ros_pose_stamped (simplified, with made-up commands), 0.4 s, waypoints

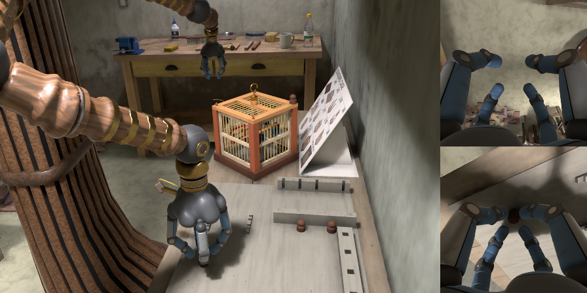R 448 -420 54, 0 0 -100, 97 26 0, 33, tips 0 -26 179, 27 0 179, 0 27 179, -26 0 179. L 367 940 107, -1 0 -100, 67 -74 -1, 60, tips 0 40 179, 40 0 179, 0 -40 178, -40 0 178. Camera 584 -1123 673, -9 89 -44, 100 7 -7
right_pose: {position: {x: 0.4478, y: -0.4205, z: 0.0542}, orientation: {x: 0.610, y: 0.793, z: -0.002, w: 0.000}}
right_gripper: {position: 0.0331}
right_thumb: {thumb_x: 0.0000, thumb_y: -0.0260, thumb_z: 0.1786}
right_index: {index_x: 0.0268, index_y: 0.0003, index_z: 0.1790}
right_middle: {middle_x: -0.0004, middle_y: 0.0267, middle_z: 0.1788}
right_ring: {ring_x: -0.0263, ring_y: 0.0003, ring_z: 0.1789}
left_pose: {position: {x: 0.3667, y: 0.9396, z: 0.1072}, orientation: {x: -0.933, y: -0.359, z: 0.003, w: 0.002}}
left_gripper: {position: 0.0603}
left_thumb: {thumb_x: 0.0000, thumb_y: 0.0400, thumb_z: 0.1789}
left_index: {index_x: 0.0399, index_y: 0.0002, index_z: 0.1787}
left_middle: {middle_x: 0.0000, middle_y: -0.0399, middle_z: 0.1784}
left_ring: {ring_x: -0.0399, ring_y: 0.0001, ring_z: 0.1785}

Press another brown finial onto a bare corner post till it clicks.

right_pose: {position: {x: 0.4500, y: -0.4223, z: 0.0322}, orientation: {x: 0.610, y: 0.793, z: -0.002, w: 0.001}}
right_thumb: {thumb_x: 0.0000, thumb_y: -0.0261, thumb_z: 0.1786}
right_index: {index_x: 0.0273, index_y: 0.0003, index_z: 0.1785}
right_middle: {middle_x: -0.0004, middle_y: 0.0266, middle_z: 0.1788}
right_ring: {ring_x: -0.0265, ring_y: 0.0003, ring_z: 0.1784}
left_pose: {position: {x: 0.3671, y: 0.9399, z: 0.1070}, orientation: {x: -0.933, y: -0.359, z: 0.003, w: 0.002}}
left_gripper: {position: 0.0599}
left_thumb: {thumb_x: 0.0000, thumb_y: 0.0400, thumb_z: 0.1785}
left_index: {index_x: 0.0400, index_y: 0.0002, index_z: 0.1786}
left_middle: {middle_x: 0.0000, middle_y: -0.0400, middle_z: 0.1784}
left_ring: {ring_x: -0.0400, ring_y: 0.0001, ring_z: 0.1785}
